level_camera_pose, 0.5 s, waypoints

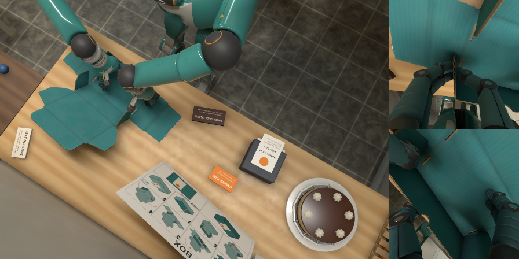R -278 1070 420, 26 96 -9, -92 23 -31, 122, tips 0 -71 145, 12 67 147, -12 69 146. L -177 1065 352, 7 99 8, -89 2 46, 0, tips 0 8 144, 12 -7 146, -12 -5 145. Base. Camera 1105, -1 98 21, 100 1 0
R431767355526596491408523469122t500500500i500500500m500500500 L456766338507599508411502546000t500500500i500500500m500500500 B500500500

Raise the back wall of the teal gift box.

R430770355528596492408525469105t500510503i500501501m500494503 L456766338507599508411502546017t500514500i500487500m500486501
